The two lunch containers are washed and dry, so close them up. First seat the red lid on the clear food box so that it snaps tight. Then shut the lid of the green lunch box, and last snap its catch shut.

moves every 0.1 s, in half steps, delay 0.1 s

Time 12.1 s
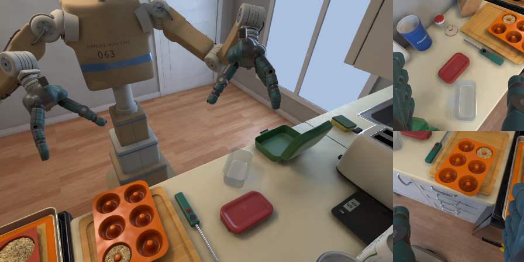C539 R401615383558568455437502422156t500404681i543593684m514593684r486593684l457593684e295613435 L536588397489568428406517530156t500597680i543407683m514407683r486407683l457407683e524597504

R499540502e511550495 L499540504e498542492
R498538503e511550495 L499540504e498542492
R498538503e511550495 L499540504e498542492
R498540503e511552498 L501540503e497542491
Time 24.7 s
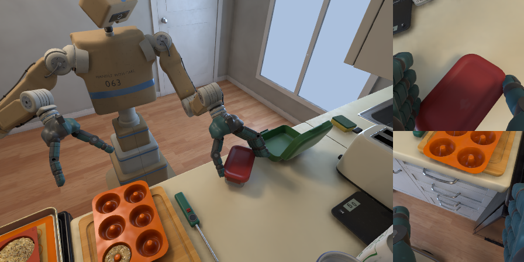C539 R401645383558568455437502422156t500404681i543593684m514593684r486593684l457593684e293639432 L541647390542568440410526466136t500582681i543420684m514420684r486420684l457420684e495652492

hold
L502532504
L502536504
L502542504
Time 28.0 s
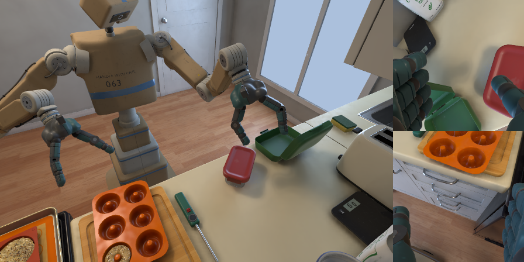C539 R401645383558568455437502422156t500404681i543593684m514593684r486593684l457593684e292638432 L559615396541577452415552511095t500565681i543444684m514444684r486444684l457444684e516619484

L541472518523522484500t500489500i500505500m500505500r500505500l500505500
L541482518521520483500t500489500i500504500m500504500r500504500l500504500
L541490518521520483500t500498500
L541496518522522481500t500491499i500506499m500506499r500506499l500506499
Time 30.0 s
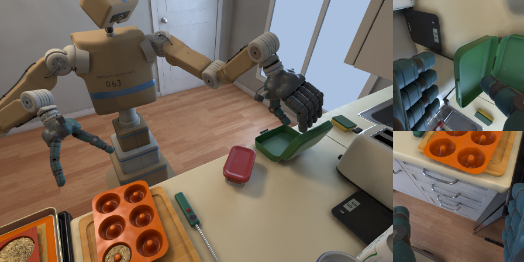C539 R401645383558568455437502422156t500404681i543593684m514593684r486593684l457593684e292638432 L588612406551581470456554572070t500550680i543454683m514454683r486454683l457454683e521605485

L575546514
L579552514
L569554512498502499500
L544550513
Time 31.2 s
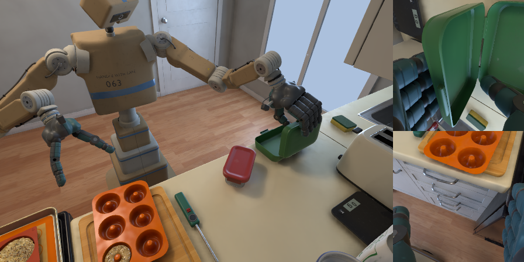C539 R402645383558569455437502422156t500404681i543593684m514593684r486593684l457593684e292638432 L598629424554577466459560569071t500550680i543453683m514453683r486453683l457453683e529623507

L473506552494500498500
L475512548492500497500
L475520546489500495500
L476528539489500495500
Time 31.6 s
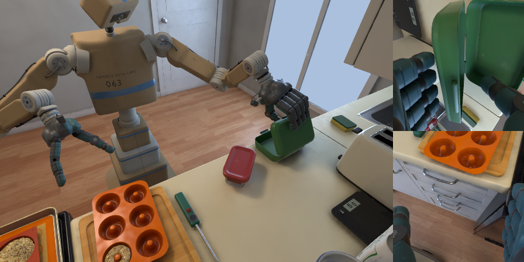C539 R402645383558569455437502422156t500404681i543593684m514593684r486593684l457593684e292638432 L592632434557573461461565565071t500550680i543453683m514453683r486453683l457453683e531630524

L481538533491500496500
L484538528492500497500
L484530528494500498500
L483520529
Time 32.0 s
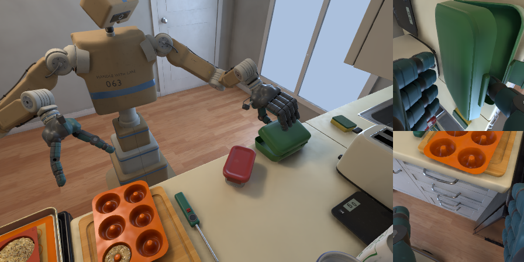C539 R402645383558569455437502422156t500404681i543593684m514593684r486593684l457593684e293638432 L588641440559568457463570561071t500550680i543453683m514453683r486453683l457453683e530637537

L483514529498500499500
L486514522
L491516513
L496520509
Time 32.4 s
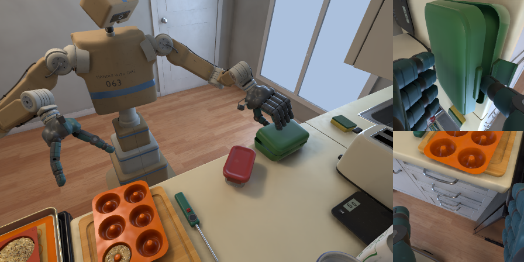C539 R401645384558568455437502422156t500404681i543593684m514593684r486593684l457593684e293638432 L585643444560567456464572560066t500545680i543453683m514453683r486453683l457453683e530638544

L495518511
L493512514t500509501
L490502519t500512501
L490482519504500505500t500517501i500498500m500498500r500498500l500498500
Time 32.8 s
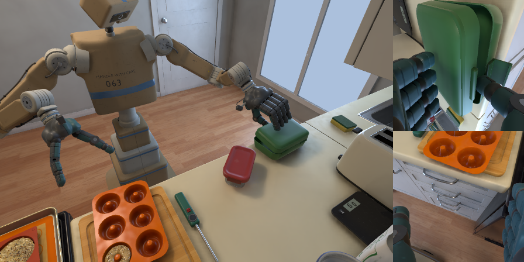C539 R401645383558569455437502422156t500404681i543593684m514593684r486593684l457593684e293638432 L584644447559567456464571560062t500541679i543453683m514453683r486453683l457453683e530638547

L496454514508498506500t500524501i500492500m500492500r500492500l500492500
L504444498517496507500i500487500m500487500r500487500l500487500
L512466482528494509500t500517500i500483500m500483500r500483500l500483500
L518490469534492510500t500516500i500482500m500482500r500482500l500482500
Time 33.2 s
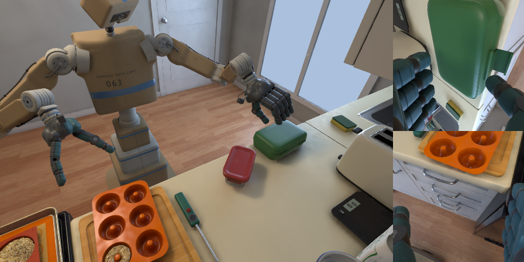C539 R401645384557568455437502422156t500404681i543593684m514593684r486593684l457593684e293638432 L585637447556575466459561567094t500562681i543442684m514442684r486442684l457442684e533632536

L520498466536492512500t500518500i500482500m500482500r500482500l500482500
L517498468537492510500t500517500i500481500m500481500r500481500l500481500
L515498469535492509500t500520499i500486500m500486500r500486500l500486500
L512498474531494508500t500520500i500482500m500482500r500482500l500482500
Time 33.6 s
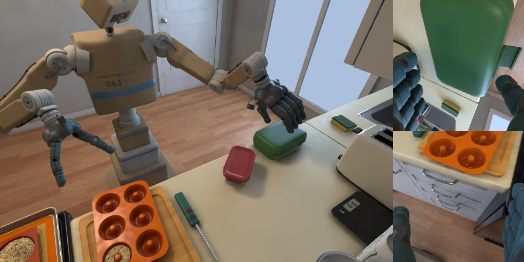C539 R402645383557569455437502422156t500404681i543593684m514593684r486593684l457593684e293638432 L590637440550586490450538578133t500580681i543421684m514421684r486421684l457421684e528627508

L508498481523496505500t500513501i500490501m500490501r500490501l500490501
L505496489513498502500
L499496497506498499500t500504499i500495499m500495499r500495499l500495499
R498496503 Lt500503499i500496499m500496499r500496499l500496499
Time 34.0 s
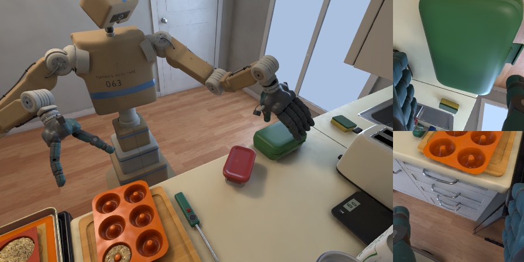C539 R401645383558568455437502422156t500404681i543593684m514593684r486593684l457593684e292638432 L592638437547588502447527580156t500594681i543410684m514410684r486410684l457410684e525621498

hold
hold
L499498502t500502499i500498499m500498499r500498499l500498499
Lt500509495i500491496m500491496r500491496l500491496
Lt500518488i500481489m500481489r500481489l500481489
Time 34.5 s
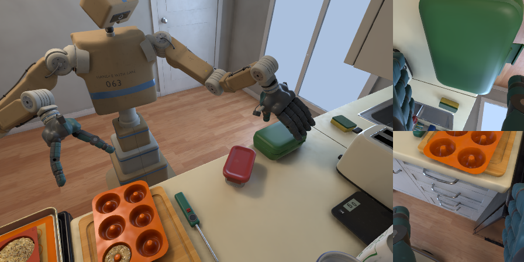C539 R402645383558569455437502422156t500404681i543593684m514593684r486593684l457593684e292638432 L592638437548588502447527580156t500597680i543406683m514406683r486406683l457406683e525621498

Lt500522485i500481489m500481489r500481489l500481489
Lt500518487i500483489m500483489r500483489l500483489
Lt500516487i500486490m500486490r500486490l500486490
Lt500510491
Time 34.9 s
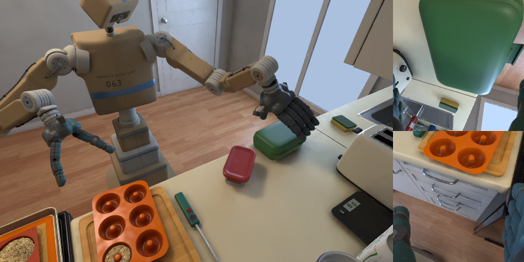C539 R402645383558569455437502422156t500404681i543593684m514593684r486593684l457593684e292638432 L592638437548588502447527580156t500615668i543386672m514386672r486386672l457386672e525621498

hold
hold
hold
L496522507t500494505i500506503m500506503r500506503l500506503
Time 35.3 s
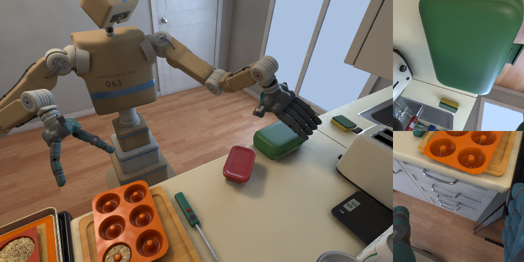C539 R402645383558569455437502422156t500404681i543593684m514593684r486593684l457593684e292638432 L592638437548588502447527580156t500623661i543379666m514379666r486379666l457379666e525621498

L492546512498500499500t500488509i500512507m500512507r500512507l500512507
L491562513t500498502i500501500m500501500r500501500l500501500
L491562511497500498500t500491506i500503502m500503502r500503502l500503502
L493552507t500497503i500502501m500502501r500502501l500502501
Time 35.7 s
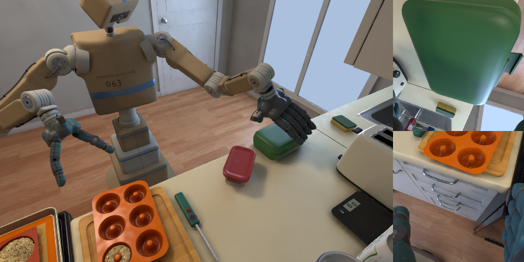C539 R402645383558569455437502422156t500404681i543593684m514593684r486593684l457593684e292638432 L590648439548588501447528580156t500617666i543385670m514385670r486385670l457385670e523631503

L497534505t500496504
L498514503i500504502m500504502r500504502l500504502
Lt500497503i500504503m500504503r500504503l500504503
Lt500494503i500504502m500504502r500504502l500504502
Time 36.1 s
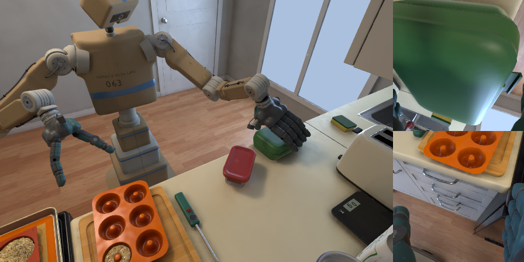C539 R402645383558569455437502422156t500404681i543593684m514593684r486593684l457593684e292638432 L590655439549587501447529580156t500614669i543388671m514388671r486388671l457388671e522634504

Lt500487507i500507504m500507504r500507504l500507504
Lt500493505i500504503m500504503r500504503l500504503
Lt500491506i500508506m500508506r500508506l500508506
Lt500494505i500509507m500509507r500509507l500509507
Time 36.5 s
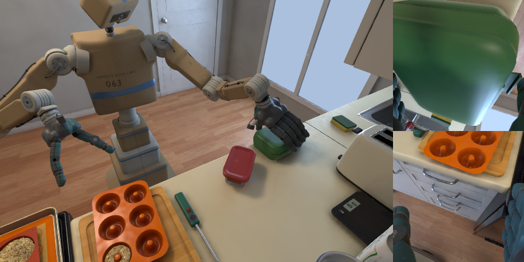C539 R402645383558569455437502422156t500404681i543593684m514593684r486593684l457593684e292638432 L590655439549587500447529580156t500606674i543394675m514394675r486394675l457394675e522634504

Lt500496503i500503503m500507505r500507505l500507505
Lt500496502i500499499m500499499r500499499l500499499
Lt500487505i500500498m500502499r500502499l500502499
Lt500481508i500503500m500504501r500504501l500504501
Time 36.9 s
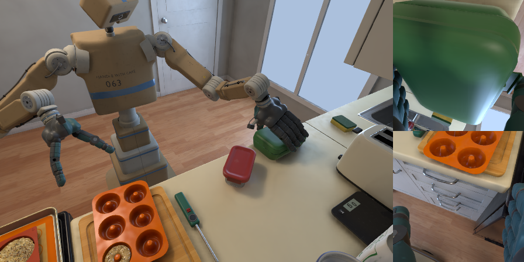C539 R401645383558568455437502422156t500404681i543593684m514593684r486593684l457593684e293638432 L590655439549587500447530580156t500604676i543397678m514397678r486397678l457397678e522633504

Lt500484507m500505502r500505502l500505502
L497494501503500502500t500478509i500513507m500512507r500512507l500512507
L497490501507500504500i500514507m500513507r500513507l500513507
L498488499508500506500t500480508
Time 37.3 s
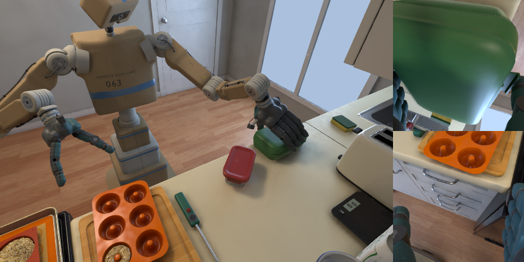C539 R401645384558568455437502422156t500404681i543593684m514593684r486593684l457593684e293638432 L590654439548588502447527580156t500599678i543399678m514399678r486399678l457399678e522631502

L497490498510500507500t500483507i500508504m500509504r500509504l500509504
L496492499510500507500t500488506i500504502m500505503r500505503l500505503
L494492501509500504500t500492504i500502501m500503501r500503501l500503501
L496494502506500502500t500498501i500501500m500501500r500501500l500501500
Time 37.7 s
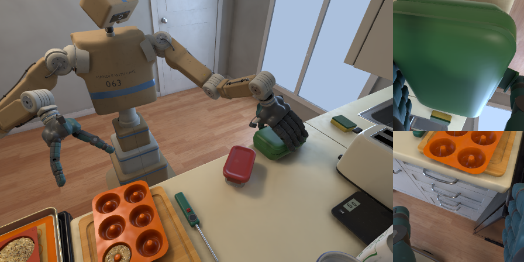C539 R401645383558568455437502422156t500404681i543593684m514593684r486593684l457593684e293638432 L589651439543590508445519581156t500598679i543402681m514402681r486402681l457402681e522626497

L499496502503500502500t500501499i500500499m500500499r500500499l500500499
Lt500503499i500498499m500498499r500498499l500498499
Lt500503499i500497499m500497499r500497499l500497499
Lt500504498i500496498m500496498r500496498l500496498
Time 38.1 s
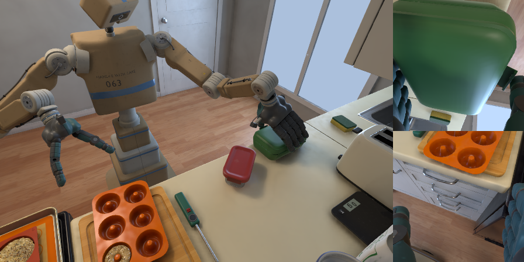C539 R402645383558569455437502422156t500404681i543593684m514593684r486593684l457593684e292638432 L589651439542590511445516582156t500600678i543401680m514401680r486401680l457401680e522625496

Lt500506496i500494496m500494496r500494496l500494496
L498496503t500509494i500492494m500493495r500493495l500493495
Lt500507495i500494496m500495497r500495497l500495497
Lt500505497i500498499m500498499r500498499l500498499
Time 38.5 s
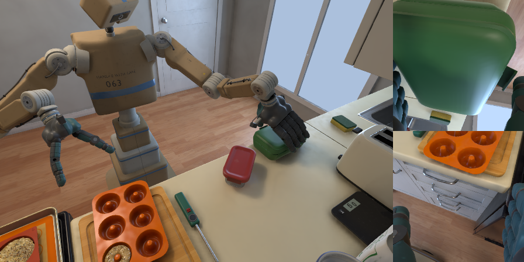C539 R402645383558569455437502422156t500404681i543593684m514593684r486593684l457593684e292638432 L589651439542590510445516582156t500606675i543395676m514395676r486395676l457395676e522625496

Li500501501m500501501r500501501l500501501
L498504506495500497500t500501500
L499512509490500493500
L499514509488500492500t500499500
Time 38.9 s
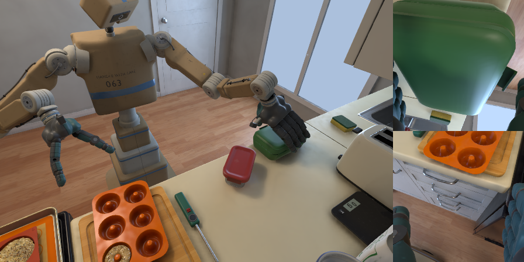C539 R402645383558569455437502422156t500404681i543593684m514593684r486593684l457593684e292638432 L589652439543590509445519581156t500609673i543395676m514395676r486395676l457395676e522628499

L497510508490500493500
L498506506493500496500
hold
hold
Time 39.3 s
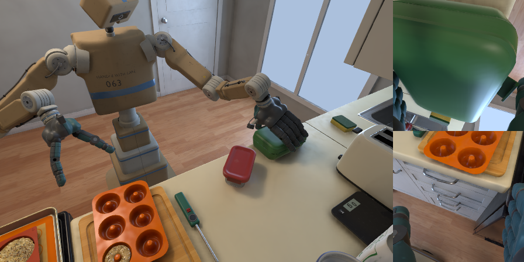C539 R401645384558569455437502422156t500404681i543593684m514593684r486593684l457593684e292638432 L589654440548588503446527580156t500608673i543395676m514395676r486395676l457395676e522633503

hold
L498496503t500499501m500503502r500503502l500503502
L498496503502500501500t500494504m500508505r500508505l500508505
L499494502t500490506m500512507r500512507l500512507
L497494501503500502500t500490506m500512506r500512506l500512506
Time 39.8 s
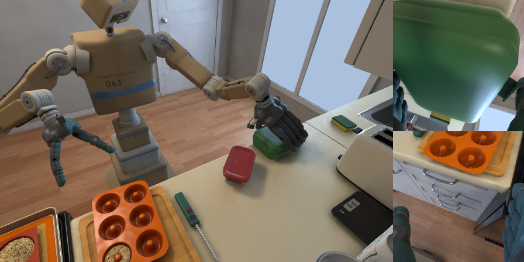C539 R402645383558568455437502422156t500404681i543593684m514593684r486593684l457593684e292638432 L589654440547588503446526580156t500605675i543398679m514398679r486398679l457398679e522632502

L497492501505500503500t500503499m500512505r500512505l500512505
L498492499507500504500t500504498m500512504r500512504l500512504
L498492499507500504500
L497490501507500504500m500507503r500507503l500507503
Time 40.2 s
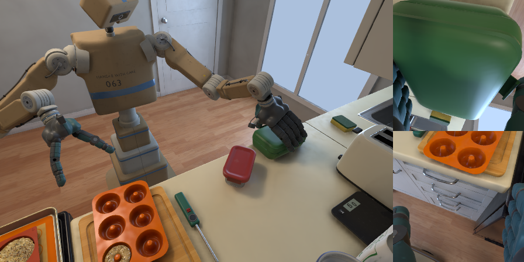C539 R402645383558569455437502422156t500404681i543593684m514593684r486593684l457593684e293638432 L589653439544590507445520581156t500608674i543405681m514405681r486405681l457405681e522628499

L498488499506502502500t500493504i500505502
L501488498506502502500t500484508i500508503m500508503r500508503l500508503
L501490498505500503500t500476511i500512504m500512504r500512504l500512504
L502492497503500502500t500472511i500513504m500512504r500512504l500512504
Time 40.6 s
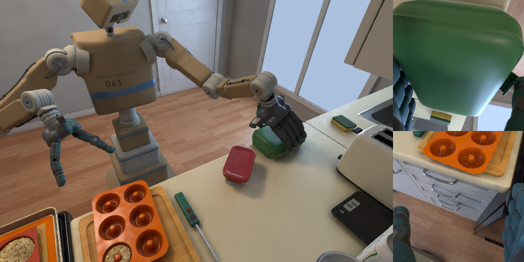C539 R401645383558568455437502422156t500404681i543593684m514593684r486593684l457593684e292638432 L589651438541590511445515582156t500602677i543411684m514411684r486411684l457411684e522624495

L501494496503500502500m500510503r500510503l500510503
L503500495502500501500
L504506498500500500500t500479507i500510501m500510501r500510501l500509501
Lt500481507i500510501m500511501r500511501l500509501
